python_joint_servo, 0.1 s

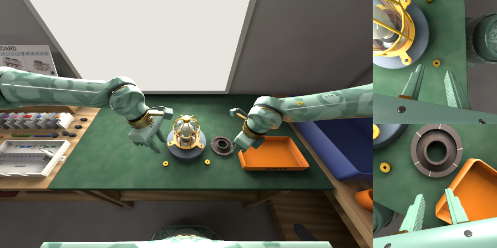R joints 116 47 -126 124 -116 72 11, 415 -206 91, 6 4 -100, 70 -71 1, 35. L joints 109 40 -108 120 -100 72 -51, 398 93 143, -8 -28 -96, -96 28 -1, 35. Torso joints 295. Base. Head 0 49. Camera 161 0 528, 66 0 -75, 0 -100 0
right.servo_j([2.027, 0.825, -2.204, 2.160, -2.030, 1.249, 0.187])
right.gripper.move(0.035)
left.servo_j([1.907, 0.693, -1.888, 2.094, -1.752, 1.257, -0.886])
left.gripper.move(0.035)
torso.move(0.295)
base.move(0.000, 0.000, 0.000)
head.move(-0.001, 0.851)

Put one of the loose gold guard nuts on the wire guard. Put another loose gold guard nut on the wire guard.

right.servo_j([1.928, 0.820, -2.170, 2.243, -2.202, 1.098, 0.281])
left.servo_j([1.804, 0.793, -1.906, 2.207, -1.956, 1.126, -0.450])
